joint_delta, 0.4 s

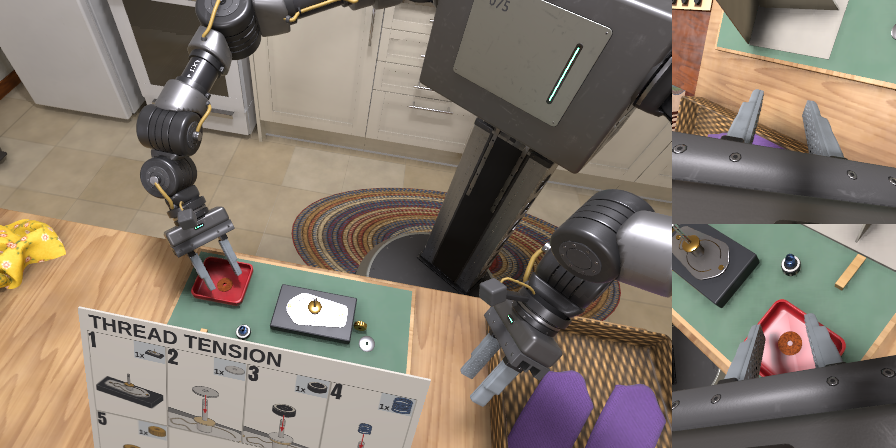R joints 79 31 -104 63 -36 33 -132, 661 -172 857, 7 70 -71, 99 -10 0, 44. L joints 102 38 -121 137 -72 -50 131, 516 264 957, 65 0 -76, -63 -56 -54, 44. Torso joints 750. Base. Camera 805 229 1540, -45 -41 -79, -72 69 6

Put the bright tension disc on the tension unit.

R551432515572447397596500 L500501500500501500499500 B500500500
